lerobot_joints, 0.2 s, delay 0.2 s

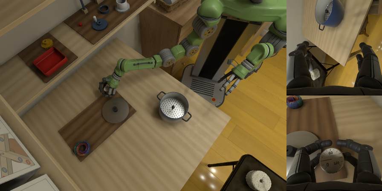R joints 49 23 45 45 32 -75 97, 587 -713 55, 63 -46 -63, -59 -81 1, 7, tips 18 -12 131, 18 12 130, -18 12 131, -18 -15 133. L joints -31 -37 89 109 120 152 137, 393 -4 198, 58 -41 -70, -75 7 -66, 126, tips 18 74 147, 18 -74 147, -18 -74 147, -18 74 147. Torso joints 446. Base. Camera 949 -270 1079, -38 -16 -91, -31 95 -4
{"right_j1.pos": 49.0, "right_j2.pos": 23.1, "right_j3.pos": 45.2, "right_j4.pos": 45.1, "right_j5.pos": 32.2, "right_j6.pos": -75.0, "right_j7.pos": 97.4, "right_grip.pos": 6, "right_thumb_x.pos": 18.4, "right_thumb_y.pos": -11.8, "right_thumb_z.pos": 130.7, "right_index_x.pos": 18.4, "right_index_y.pos": 11.6, "right_index_z.pos": 130.2, "right_middle_x.pos": -18.4, "right_middle_y.pos": 12.1, "right_middle_z.pos": 130.9, "right_ring_x.pos": -18.4, "right_ring_y.pos": -15.0, "right_ring_z.pos": 132.8, "left_j1.pos": -30.5, "left_j2.pos": -37.3, "left_j3.pos": 88.6, "left_j4.pos": 108.5, "left_j5.pos": 119.7, "left_j6.pos": 152.5, "left_j7.pos": 136.6, "left_grip.pos": 100, "left_thumb_x.pos": 18.4, "left_thumb_y.pos": 74.0, "left_thumb_z.pos": 146.6, "left_index_x.pos": 18.4, "left_index_y.pos": -74.1, "left_index_z.pos": 146.5, "left_middle_x.pos": -18.4, "left_middle_y.pos": -74.1, "left_middle_z.pos": 146.5, "left_ring_x.pos": -18.4, "left_ring_y.pos": 74.1, "left_ring_z.pos": 146.5, "t1.pos": 445.6, "forward.pos": 0.0, "left.pos": 0.0, "turn_left.pos": 0.0}

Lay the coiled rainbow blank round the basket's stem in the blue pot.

{"right_j1.pos": 49.2, "right_j2.pos": 23.7, "right_j3.pos": 44.9, "right_j4.pos": 44.4, "right_j5.pos": 32.8, "right_j6.pos": -75.5, "right_j7.pos": 96.8, "right_grip.pos": 36, "right_thumb_x.pos": 18.4, "right_thumb_y.pos": -32.9, "right_thumb_z.pos": 133.4, "right_index_x.pos": 18.4, "right_index_y.pos": 33.8, "right_index_z.pos": 133.9, "right_middle_x.pos": -18.4, "right_middle_y.pos": 34.9, "right_middle_z.pos": 133.7, "right_ring_x.pos": -18.4, "right_ring_y.pos": -38.1, "right_ring_z.pos": 130.8, "left_j1.pos": -30.5, "left_j2.pos": -37.2, "left_j3.pos": 88.6, "left_j4.pos": 108.5, "left_j5.pos": 119.8, "left_j6.pos": 152.5, "left_j7.pos": 136.6, "left_grip.pos": 100, "left_thumb_x.pos": 18.4, "left_thumb_y.pos": 74.0, "left_thumb_z.pos": 146.6, "left_index_x.pos": 18.4, "left_index_y.pos": -74.1, "left_index_z.pos": 146.5, "left_middle_x.pos": -18.4, "left_middle_y.pos": -74.1, "left_middle_z.pos": 146.5, "left_ring_x.pos": -18.4, "left_ring_y.pos": 74.1, "left_ring_z.pos": 146.5, "t1.pos": 445.6, "forward.pos": 0.0, "left.pos": -0.1, "turn_left.pos": 0.0}
